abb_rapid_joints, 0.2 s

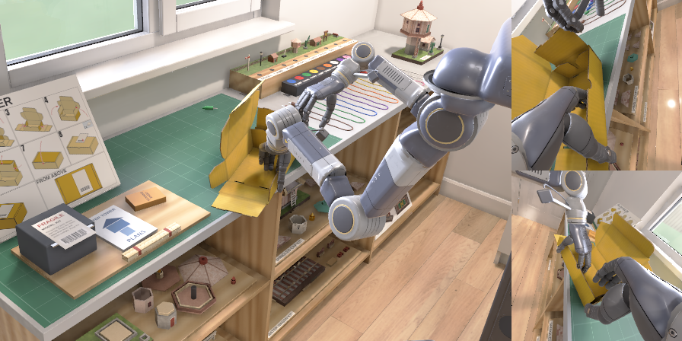R joints 23 39 -21 74 62 -88 -54, 552 -123 879, 1 28 -96, 44 86 25, 42, tips 15 19 124, 21 76 125, 4 77 125, -12 77 122, -28 78 109. L joints 6 30 -25 77 29 -74 -30, 542 51 778, -3 5 -100, -66 75 6, 96, tips 16 9 123, 20 -103 125, 1 -108 123, -13 -104 122, -28 -102 103. Torso joints 547. Base. Camera -199 1167 1572, 51 -70 -50, -78 -62 6
T_ROB_R: MoveAbsJ [22.8,39.2,-21.3,74.1,62.2,-88.4,-53.5], vmax, fine, tool0;
T_ROB_R: g_MoveTo 42.1;
T_ROB_R: Set_thumb [14.7,19.1,124.5];
T_ROB_R: Set_index [20.8,75.8,125.4];
T_ROB_R: Set_middle [4.0,76.5,125.4];
T_ROB_R: Set_ring [-12.3,77.0,121.5];
T_ROB_R: Set_little [-27.5,77.9,109.1];
T_ROB_L: MoveAbsJ [6.3,30.2,-25.4,76.8,28.7,-74.2,-30.0], vmax, fine, tool0;
T_ROB_L: g_MoveTo 96.0;
T_ROB_L: Set_thumb [15.8,8.9,123.5];
T_ROB_L: Set_index [20.4,-103.1,124.7];
T_ROB_L: Set_middle [1.4,-107.6,122.7];
T_ROB_L: Set_ring [-12.5,-104.1,121.9];
T_ROB_L: Set_little [-28.4,-102.3,103.5];
Set_torso [547.1];
Set_base [0.0,0.0,0.0];

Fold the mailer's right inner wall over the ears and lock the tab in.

T_ROB_R: MoveAbsJ [20.7,38.1,-22.3,78.5,55.5,-85.6,-41.1], vmax, fine, tool0;
T_ROB_R: g_MoveTo 40.4;
T_ROB_R: Set_thumb [15.3,19.3,124.7];
T_ROB_R: Set_index [20.8,74.8,125.4];
T_ROB_R: Set_middle [4.1,74.9,125.3];
T_ROB_R: Set_ring [-12.4,74.7,121.6];
T_ROB_R: Set_little [-26.8,76.2,109.1];
T_ROB_L: MoveAbsJ [5.7,31.1,-25.8,74.4,28.8,-75.7,-30.1], vmax, fine, tool0;
T_ROB_L: Set_thumb [15.3,8.9,123.4];
T_ROB_L: Set_index [20.7,-102.3,125.0];
T_ROB_L: Set_middle [4.4,-103.4,124.9];
T_ROB_L: Set_ring [-12.5,-104.3,121.9];
T_ROB_L: Set_little [-28.3,-102.4,103.4];
Set_base [0.1,0.0,0.0];
